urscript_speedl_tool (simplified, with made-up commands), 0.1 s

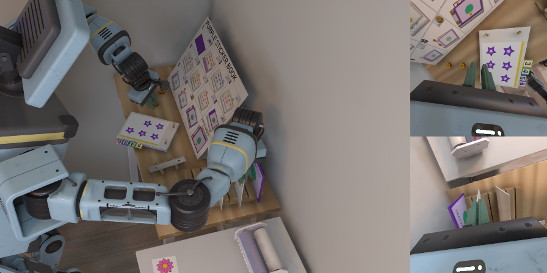R 158 1199 946, 3 99 -14, -97 -1 -24, 2. L -126 1225 1278, 24 94 23, -51 33 -79, 13. Base. Camera 2154, 3 73 68, 100 -4 0

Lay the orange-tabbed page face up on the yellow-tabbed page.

right: speedl(in_tool([0.005, 0.000, -0.047, 0.00, 0.00, 0.00]), a=5)
right: rq_move(255)
left: speedl(in_tool([0.000, 0.000, 0.000, 0.00, 0.00, 0.00]), a=5)
left: rq_move(224)
set_base([0.000, 0.000, 0.00])
